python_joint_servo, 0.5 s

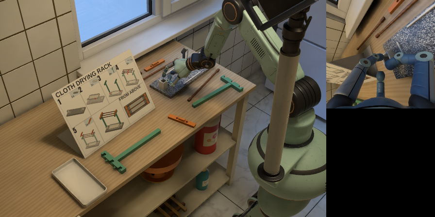R joints 13 49 106 131 38 20, 643 -31 95, 74 30 -61, -56 -23 -79, 10, tips 0 1 146, 16 10 109, -16 9 108. Torso joints 317. Base. Camera -418 1105 1289, 51 -54 -67, -73 -69 0
arm.servo_j([0.218, 0.853, 1.856, 2.293, 0.658, 0.350])
arm.gripper.move(0.010)
arm.move_thumb(0.000, 0.001, 0.146)
arm.move_index(0.016, 0.010, 0.109)
arm.move_middle(-0.016, 0.009, 0.108)
torso.move(0.317)
base.move(0.000, 0.000, 0.000)

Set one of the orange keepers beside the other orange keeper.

arm.servo_j([0.219, 0.833, 1.863, 2.279, 0.649, 0.367])
arm.move_thumb(0.000, 0.001, 0.147)
arm.move_index(0.016, 0.009, 0.109)
base.move(0.000, 0.000, -0.001)
